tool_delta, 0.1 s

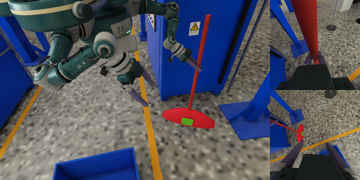R 14 377 403, 49 87 5, -34 24 -91, 80. L 324 523 735, 73 62 -28, -36 0 -93, 20. Camera 1251, -6 66 75, 100 9 0

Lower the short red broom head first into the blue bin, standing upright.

R537494480510514490500 L505542479485500512480
